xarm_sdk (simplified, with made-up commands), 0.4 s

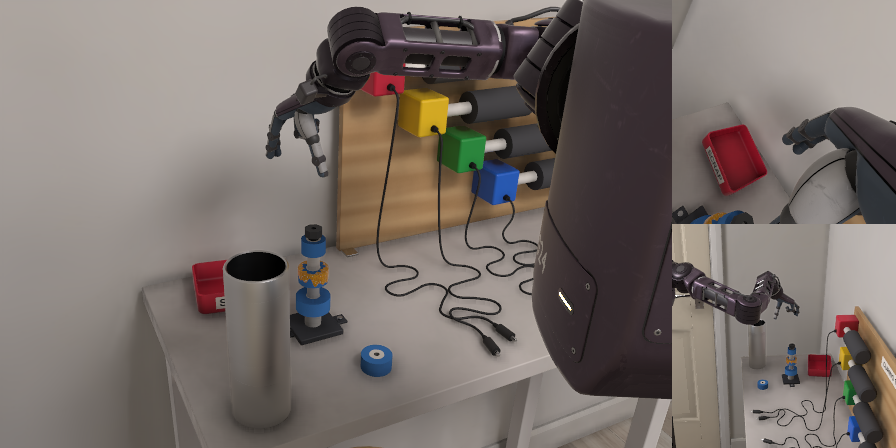R 339 -480 311, -2 -3 -100, 75 -67 1, 81, tips 13 -11 103, 20 89 104, 5 90 105, -9 34 56, -18 33 50. Base. Camera 255 379 642, 3 -89 -45, -100 -4 2
arm.set_servo_cartesian([339.3, -480.1, 311.0, 179.5, 2.0, 48.2])
arm.set_gripper_position(850)
arm.move_thumb(12.6, -10.6, 103.2)
arm.move_index(19.9, 88.9, 104.3)
arm.move_middle(5.2, 89.6, 105.3)
arm.move_ring(-8.6, 33.7, 55.7)
arm.move_little(-17.9, 32.6, 50.3)
base.move(0.0, 0.0, 0.0)

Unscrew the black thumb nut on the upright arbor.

arm.set_servo_cartesian([303.9, -499.9, 299.7, 179.7, 0.5, 41.5])
arm.move_thumb(12.5, -10.3, 103.3)
arm.move_index(19.9, 89.0, 104.3)
arm.move_middle(4.8, 89.6, 105.3)
arm.move_ring(-8.7, 34.1, 56.0)
arm.move_little(-17.3, 32.4, 50.4)
base.move(0.0, 0.2, 0.0)
